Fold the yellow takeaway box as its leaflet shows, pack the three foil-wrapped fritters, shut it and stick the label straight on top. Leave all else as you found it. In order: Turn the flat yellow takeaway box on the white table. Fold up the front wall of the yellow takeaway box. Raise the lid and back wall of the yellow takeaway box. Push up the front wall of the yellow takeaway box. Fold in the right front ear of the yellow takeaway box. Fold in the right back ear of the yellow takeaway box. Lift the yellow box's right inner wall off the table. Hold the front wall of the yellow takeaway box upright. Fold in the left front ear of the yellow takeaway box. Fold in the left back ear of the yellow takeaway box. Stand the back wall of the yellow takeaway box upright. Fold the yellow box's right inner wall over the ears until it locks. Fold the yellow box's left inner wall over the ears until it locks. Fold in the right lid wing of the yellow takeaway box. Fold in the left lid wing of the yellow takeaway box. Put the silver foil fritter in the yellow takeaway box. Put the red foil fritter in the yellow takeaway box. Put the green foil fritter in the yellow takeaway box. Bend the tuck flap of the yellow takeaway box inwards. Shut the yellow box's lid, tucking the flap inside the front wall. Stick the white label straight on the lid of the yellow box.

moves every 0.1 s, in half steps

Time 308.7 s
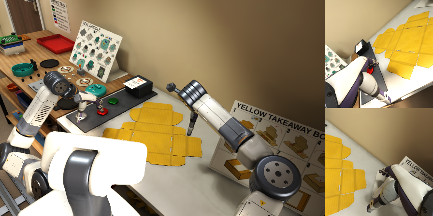C536 R544643428500600500567500574096t515488623i521606624m504606625r487607622l472604602e571607339 L432659456500600500432500426096t515512623i521394624m504394625r487393622l472396602e373670402

hold
R500496500 L500496500
R500488500e500488500 L500488500e500488500
R500474500e500474500 L500474500e500474500
R500462500e500462500 L500462500e500462498
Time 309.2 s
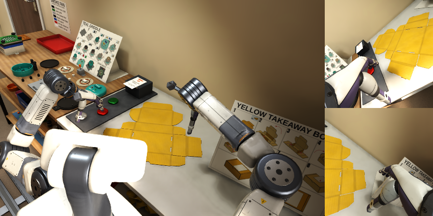C536 R544640428500600500568500574096t515488623i521606624m504606625r487607622l472604602e571605339 L432657457500600500432500426096t515512623i521394624m504394625r487393622l472396602e373667403

R500452500e500454500 L500454500e500454500
R500444500e498448500 L500444500e499448504
R500446500e498450500 L500444500e501448504
R498452500e500454500 L500452500e500452502
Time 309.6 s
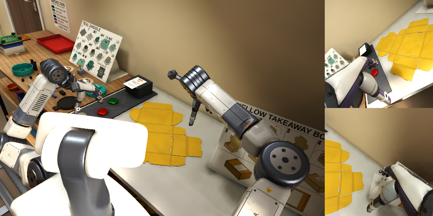C536 R544629428500600500568500574096t515488623i521606624m504606625r487607622l472604602e571595339 L432646457500600500432500426096t515512623i521394624m504394625r487393622l472396602e373657403

R500456500e500456500 L500456500e500456500
R500456500e500456500 L500456500e500456500
R500456500e500456500 L500456500e500456500
R500456500e500456500 L500456500e500456500
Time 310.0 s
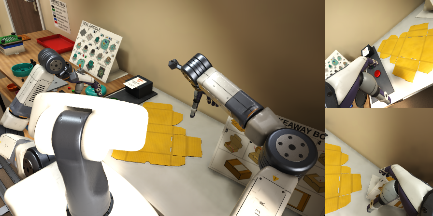C536 R544620428500600500568500574096t515488623i521606624m504606625r487607622l472604602e571586339 L432637457500600500432500426096t515512623i521394624m504394625r487393622l472396602e373648403

R500456500e500456500 L500456500e500456500
R500456500e500456500 L500456500e500456500
R500458500e500456500 L500458500e500458498
R500458500e500456500 L500458500e500456498
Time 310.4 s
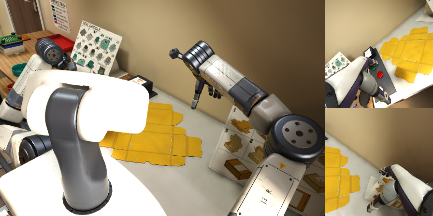C536 R544611428500600500568500574096t515488623i521606624m504606625r487607622l472604602e571577339 L432628457500600500432500426096t515512623i521394624m504394625r487393622l472396602e373639403

R500456500e500456500 L500456500e500456500
R500456500e500456500 L500456500e500456500
R500458500e500456500 L500458500e500458498
R500466500e502460500 L500466500e499462494
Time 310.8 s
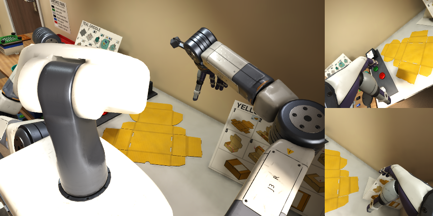C536 R544602428500600500568500574096t515488623i521606624m504606625r487607622l472604602e571568339 L432619457500600500432500426096t515512623i521394624m504394625r487393622l472396602e373630403

R500476500e504470501 L500476500e499474494
hold
hold
hold
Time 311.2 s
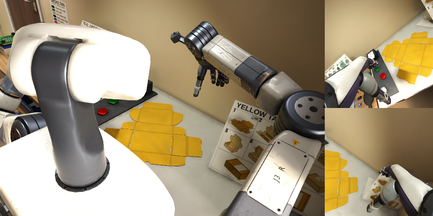C536 R544600428500600500568500574096t515488623i521606624m504606625r487607622l472604602e571564339 L432616456500600500432500426096t515512623i521394624m504394625r487393622l472396602e373626402

hold
hold
hold
B500505498
B500513496
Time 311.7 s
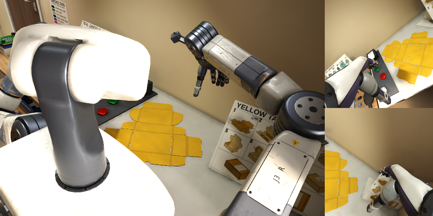C536 R544599428500600500568500574096t515488623i521606624m504606625r487607622l472604602e571564339 L433616457500600500432500426096t515512623i521394624m504394625r487393622l472396602e373626403

B500525492
B500535488
B499545485
B498553483
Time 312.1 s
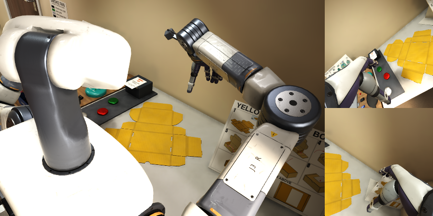C536 R538599434500600500570500572096t515488623i521606624m504606625r487607622l472604602e562564344 L428616466500600500430500429096t515512623i521394624m504394625r487393622l472396602e366626414

B498561480
B497565478
B496569477
B495571477
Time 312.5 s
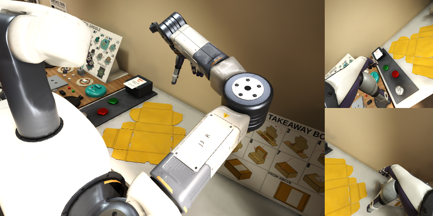C536 R526599447500600500574500567096t515488623i521606624m504606625r487607622l472604602e545564356 L417616486500600500426500433096t515512623i521394624m504394625r487393622l472396602e353626437

B493571476
B492570477
B492566478
B491560480
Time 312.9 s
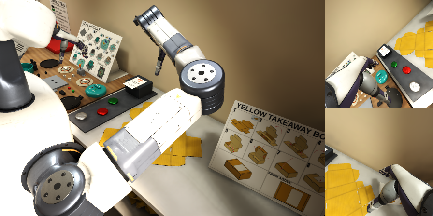C536 R512599460500600500578500562096t515488623i521606624m504606625r487607622l472604602e525564368 L406616506500600500422500438096t515512623i521394624m504394625r487393622l472396602e339626462

B491553482
B492546484
B493537487
B495526491
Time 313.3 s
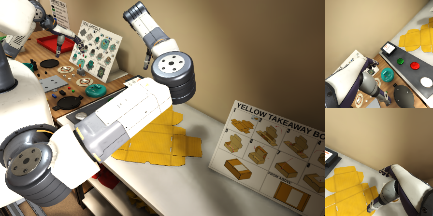C536 R502599469500600500581500558096t515488623i521606624m504606625r487607622l472604602e511564376 L398616520500600500419500442096t515512623i521394624m504394625r487393622l472396602e330626479

B497516495
hold
hold
hold
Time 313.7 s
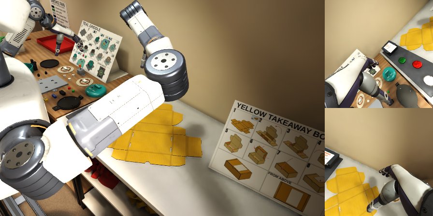C536 R500599471500600500582500558096t515488623i521606624m504606625r487607622l472604602e508564378 L397616523500600500418500442096t515512623i521394624m504394625r487393622l472396602e328626482

hold
hold
hold
Lt509495502i500496498m500499500
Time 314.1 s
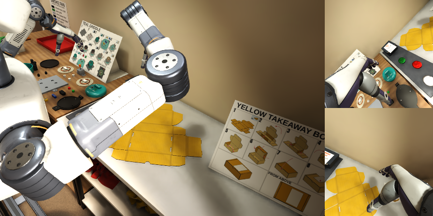C536 R500599471500600500582500558096t515488623i521606624m504606625r487607622l472604602e508564378 L397616523500600500418500442096t515512623i521394624m504394625r487393622l472396602e328626482

Lt540471500i501488494m500489498r500496499l500499499
Lt558440485i504472483m500473493r498485494l497496497
Lt548416465i505465474m500465486r497477489l493488491
Lt506413453i505471476m500470483r496474484l489482485
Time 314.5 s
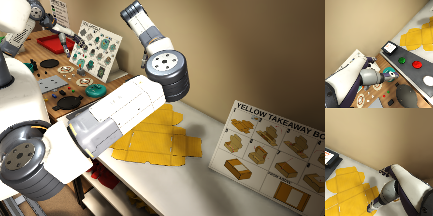C536 R500599470500600500582500558096t515488623i521606624m504606625r487607622l472604602e508564378 L397616522500600500418500442073t575458611i524371612m504368619r486379616l470393601e328626482

Lt482440464i502486486m500484488l491484485
Li501495494m500490491r498490492
Lt490490494i500498497m501493494r499491491
Lt495496498
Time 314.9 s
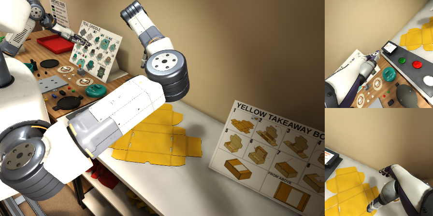C536 R500599470500600500582500558096t515488623i521606624m504606625r487607622l472604602e508564378 L397616522500600500418500442029t558398575i526360601m504348604r483359602l461377586e328626482

Rt509505502i500504498m500501500 Ll499499499
Rt540529500i501512494m500511498r500505499l500501499
Rt559560485i504528483m500526493r498515494l497504497 Li501497496
Rt548584465i505535474m500535486r497524488l493512491
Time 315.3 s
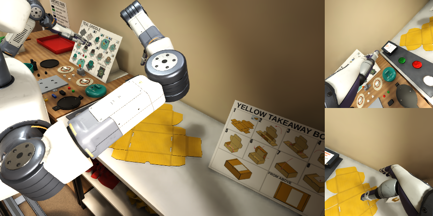C536 R500599471500600500582500558088t554514623i522616620m504619623r487613620l472604603e508564378 L397616522500600500418500442028t556396574i526360601m505346602r482355597l460377585e328626482

Rt506588453i505529476m501530483r496526484l489518485
Rt482561464i502514486m501518488l491516485
Rt483527484i501505494m500510490l494510488
Rt490507498i501500500m500501498l498503496
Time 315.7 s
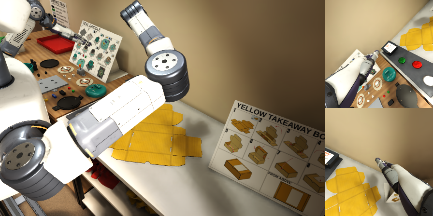C536 R500599471500600500582500558030t563600576i526641601m505651606r483638605l461622587e508564378 L397616522500600500418500442028t556396574i527359601m505346602r482355597l460377585e328626482

Rt494496507i502495505m500465520r500485510l499499500
Rt489489514i503484513m500413510r503435515l504468518
Rt482483516i502475517m501396466r506403482l513428506
Rt477483512i502483511m501430438r507420449l516420472
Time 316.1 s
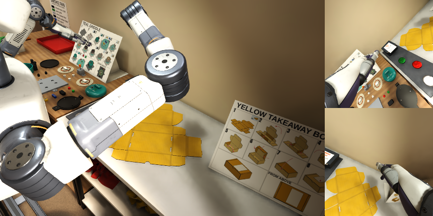C536 R500599471500600500582500558000t550590590i529623616m505563616r487573618l468587605e508564378 L397616522500600500418500442028t556396574i527359601m505346602r482355597l460377585e328626482

Rt482491504i501491505r503464441l510449453
Rt492495501i500498500l506486464
Rt498498499i500499500m500500494r500501489
Rt500497501i500499500r500501497l502501495
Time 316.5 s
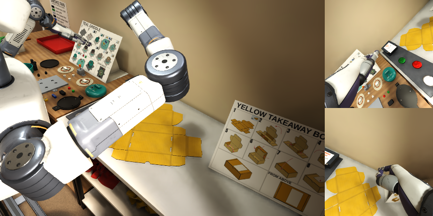C536 R500599470500600500582500558000t533581594i529609623m505540565r490537560l478536559e508564378 L397616522500600500418500442028t556396574i527359601m505346602r482355597l460377585e328626482

Rl501500498
Ri500503498l501500498 L504506501498502500500
Ri500503498l500500498 L508512502496506499500
L514522503496510499500e508512500
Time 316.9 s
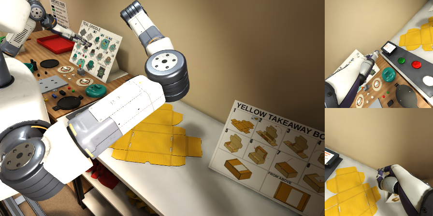C536 R500599470500600500582500558000t533579595i528607624m505540564r490538559l478537556e508564378 L398617523500600499417499444028t556396574i527359601m505346602r482355597l460377585e328626482

L522530504495512497500e514518501
Rl500501499 L527536506493516496500e516524501
L534544503491520496500e520524502
L542552503489524494500e524528503
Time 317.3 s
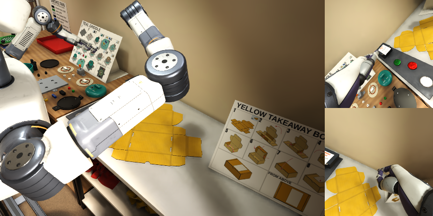C536 R500599470500600500582500558000t533579595i528606624m505540564r490538559l478537555e508564378 L403624523502600494411499453028t556396574i527359601m505346602r482355597l460377585e331630483

L551558500489528492500e528530504
L560564496490530490500e532532503
L569568492490532490500e538532504
L576570487488534487500e544534505
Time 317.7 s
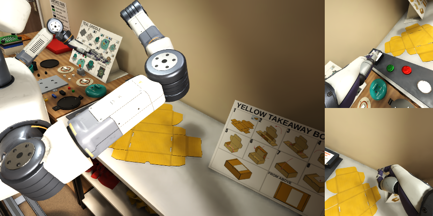C536 R500599471500600500582500558000t533579595i528606624m505540564r490538559l478537555e508564378 L415637522505599485404501473028t556396574i527359601m505346602r482355597l460377585e337636483

L585574483491536486500e550534506
L593574474491536486500e554534507
L599572467493538484500e558530508
L602570460495538485500e560528508
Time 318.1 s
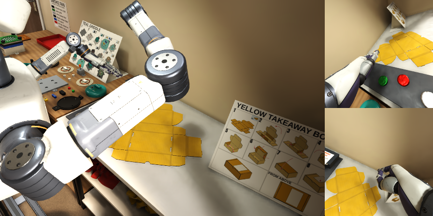C536 R500599471500600500582500558000t533579595i528606624m505540564r490538559l478537555e508564378 L434652517510597476400510499028t556396574i527359601m505346602r482355597l460377585e348643485

L606570453497538483500e564524507
L607568447497538483500e566522508
L606562442499536484500e568516508
L602558440501536486500e568512508
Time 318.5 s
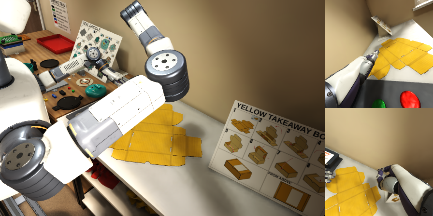C536 R500599471500600500582500558000t533579595i528606624m505540564r490538559l478537555e508564378 L456665506513595471405520525028t556396574i527359601m505346602r482355597l460377585e362647487

L597556436503534486500e568506508
L589552437507532487500e564502507
L582548438509530488500e562498507
L576544440508530489500e562494507
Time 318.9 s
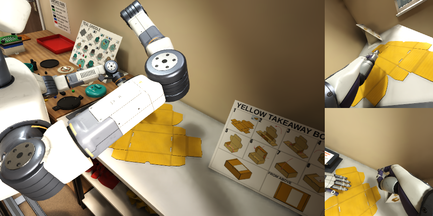C536 R500599471500600500582500558000t533579595i528606624m505540564r490538559l478537555e508564378 L475676493514595472416527548028t556396574i527359601m505346602r482355597l460377585e376647489

L566540446508528489500e558492508
L559538451510524492500e552490507
L549534459512520492500e546490505
L540528463511520494500e540488502
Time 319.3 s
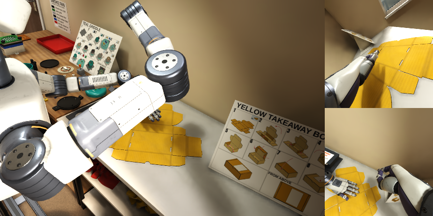C536 R500599471500600500582500558000t533579595i528606624m505540564r490538559l478537555e508564378 L487684483515596476428527564028t556396574i527359601m505346602r482355597l460377585e387646490

L532524472509516494500e534488503
L527520477509514496500e528490502
L520516484507510497500e522492503
L515512489505508497500e516494501
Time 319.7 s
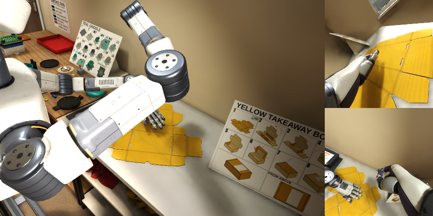C536 R500599470500600500582500558000t533579595i528606624m505540564r490538559l478537555e508564378 L493689478515597480436525572028t556396574i527359601m505346602r482355597l460377585e394643490

L508506493
L503504496502502498500
L500500500
hold
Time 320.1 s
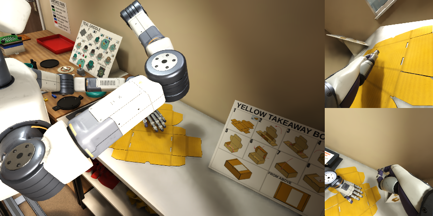C536 R500599471500600500582500558000t533579595i528606624m505540564r490538559l478537555e508564378 L494689477516597482438524574028t556396574i527359601m505346602r482355597l460377585e395643490

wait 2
R498502500500500502500
R493506503503500507500
R482512508505498515500
R470518514509496524500e509516498
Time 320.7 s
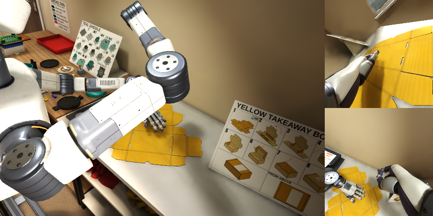C536 R498600471495600502581503558000t533579595i528606624m505540564r490538559l478537555e508566378 L494689477516597482438524574028t556396574i527359601m505346602r482355597l460377585e395643490

R457524518513496533500e513520495
R447524520515498544500e516526493
R434522521517498555500e518536493
R426514523521500566500e522550490
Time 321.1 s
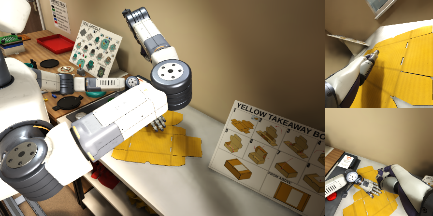C536 R487605476466593511577520561000t533578595i528606624m505540564r490538559l478537555e511571377 L494689477516597482437524574028t556396574i527359601m505346602r482355597l460377585e395643490

R420502522523504574500e525556489
R418486522523506585500e523558488
R421466518521510594500e521562486
R429448516520514600500e520566484
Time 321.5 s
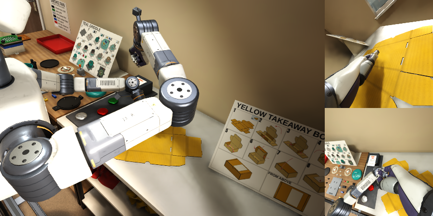C536 R468601481423558526559550564000t533578595i528606624m505540564r490538559l478537555e516582375 L494690477516597482437524574028t556396574i527359601m505346602r482355597l460377585e395643490

R446430513518518608500e521568478
R467416511515520613500e519572477
R490408508512522617500e513576478
R513412505508522616500e508576479
